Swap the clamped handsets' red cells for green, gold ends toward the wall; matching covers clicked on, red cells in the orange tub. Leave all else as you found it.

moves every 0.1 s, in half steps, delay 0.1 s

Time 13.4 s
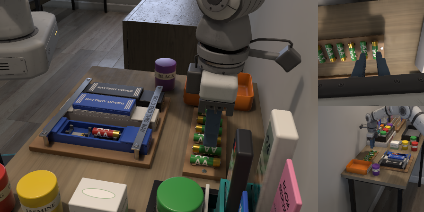C532 R521583350500600501480501402021e457490410

hold
hold
hold
R497512501
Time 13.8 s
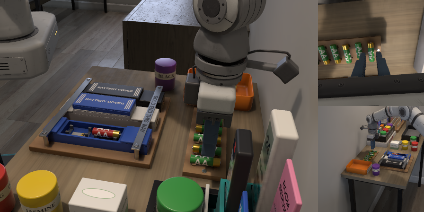C532 R520585349500600500480500402021e458492408

R497524501500502500500
R497530501
R499530502
R500522500
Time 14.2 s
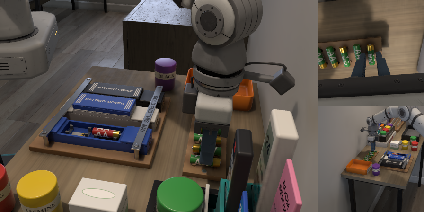C532 R520590349500600500480500402021e458494408

R500512500
hold
hold
R500500500500500500479
hold
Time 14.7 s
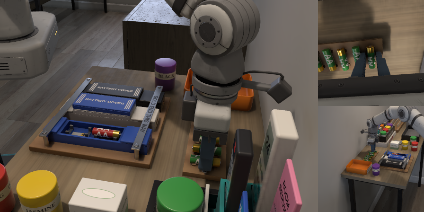C532 R520593349500600500480500402021e459495407

hold
hold
hold
hold
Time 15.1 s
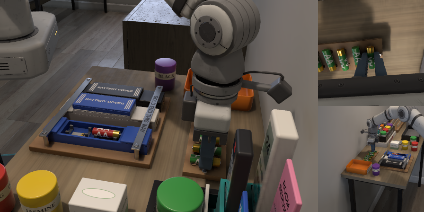C532 R520593349500600500480500402013e459495407

R500492500
R500482500
R500468500
R497460501
R484456505
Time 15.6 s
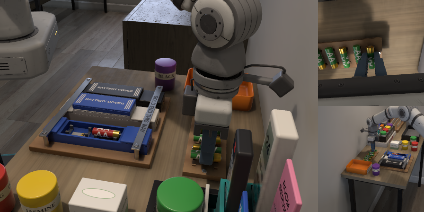C532 R520589349500600500480500402013e458494408

R466460511
R437466518
R412476527
R392486534
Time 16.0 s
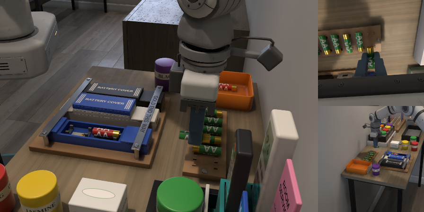C532 R512581351500600500480500402013e452483411

R382494535
R379498536
R382500535
R388506534
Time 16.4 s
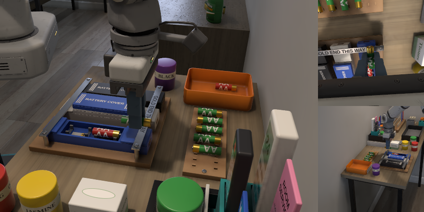C532 R488579358501600500480500402013e438467417

R400514532
R428524522
R457526513
R481518505
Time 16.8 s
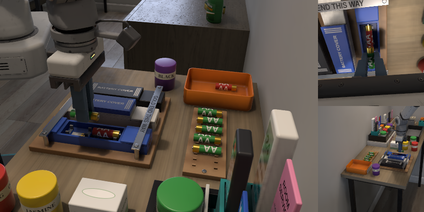C532 R467582365500600500480500402013e428459421

R495506502
hold
hold
R500506500
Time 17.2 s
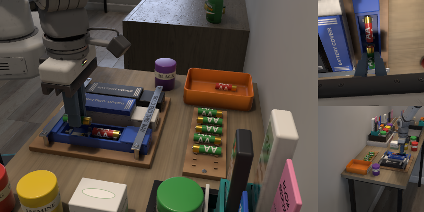C532 R464584366500600500480500402013e427459420

R501514498
R501520498
R500520500
R500518500
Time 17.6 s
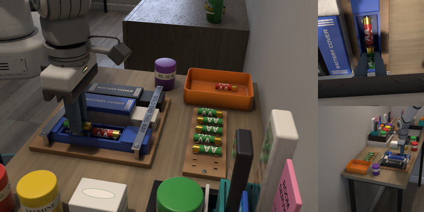C532 R464588365500600500480500402013e428461419

R500516500
R500514500
R500514500
hold
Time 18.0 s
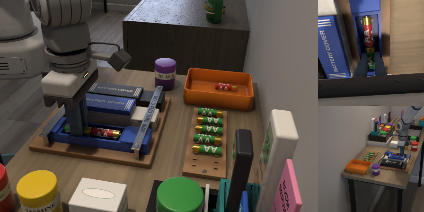C532 R464590365500600500480500402013e429462417

hold
R500508500
R500502500500500500510
R500500500500500500505
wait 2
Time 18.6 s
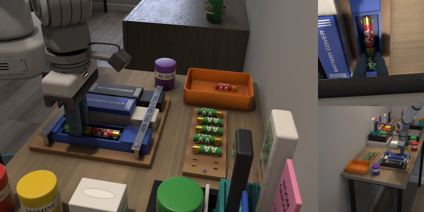C532 R464590365500600500480500402017e429462417

R500498500
R500492500
R500484500
R500474500
R501470498500500500497
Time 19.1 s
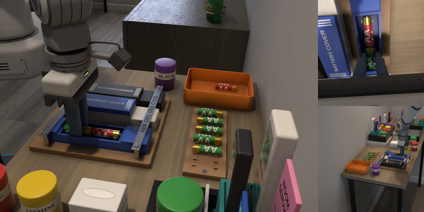C532 R464589365500600500480500402017e429461418

R508474498
R523486496
R546494491
R559500489
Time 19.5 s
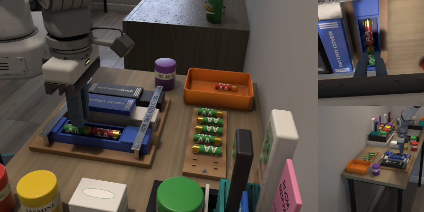C532 R466584365500600500480500402014e428460420

R549506490
R531514494
R514516496498500499500
R505518498
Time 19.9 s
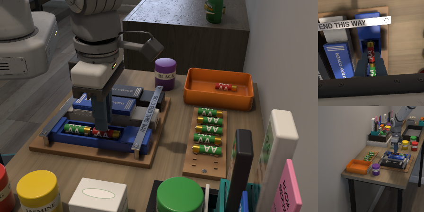C532 R476585363500600500480500402014e434464418

R502516501
R500516500
R500512500
R500510500
